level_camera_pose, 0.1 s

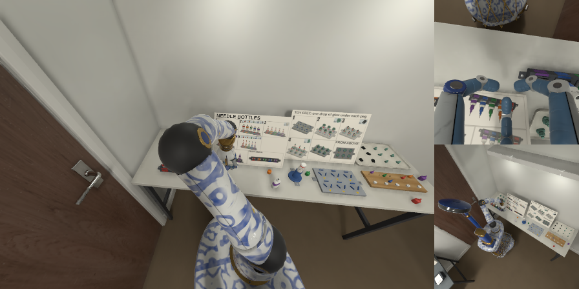R 39 628 436, 0 100 0, -88 0 48, 27, tips 0 -22 133, 19 11 133, -19 11 133. Base. Camera 1509, 0 73 69, 100 0 0
R510657359500600500412500548027t500500500i500500500m500500500 B500500500

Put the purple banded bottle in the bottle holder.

R523656356500600499410501543027m500501500
